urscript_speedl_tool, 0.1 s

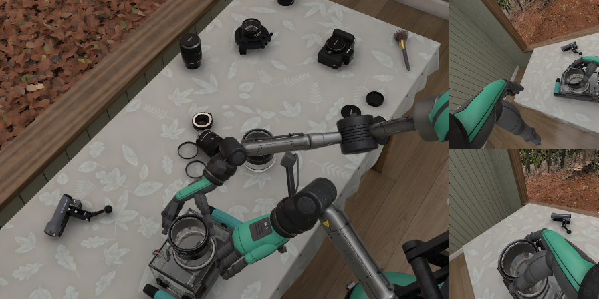R -146 1236 667, -4 67 -74, -99 5 10, 96, tips 13 -10 124, 20 104 125, 4 101 126, -13 96 122, -28 96 106. L 5 1002 486, 0 100 0, 98 0 18, 96, tips 15 12 123, 21 -106 124, 4 -106 125, -13 -107 122, -28 -104 102. Camera 1446, -4 81 59, 100 5 0

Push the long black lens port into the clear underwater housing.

speedl(in_tool([0.000, 0.000, 0.000, 0.00, 0.00, 0.00]), a=5) # right
rq_move(0) # right
set_thumb([0.012, -0.011, -0.010]) # right
set_index([0.000, 0.021, -0.001]) # right
set_middle([0.000, 0.023, 0.000]) # right
set_ring([-0.010, 0.012, 0.000]) # right
set_little([0.000, 0.000, 0.000]) # right
speedl(in_tool([0.000, 0.000, 0.000, 0.00, 0.00, 0.00]), a=5) # left
rq_move(0) # left
set_thumb([0.000, 0.000, 0.000]) # left
set_index([0.000, 0.000, 0.000]) # left
set_middle([0.000, 0.000, 0.000]) # left
set_ring([0.000, 0.000, 0.000]) # left
set_little([0.000, 0.000, 0.000]) # left
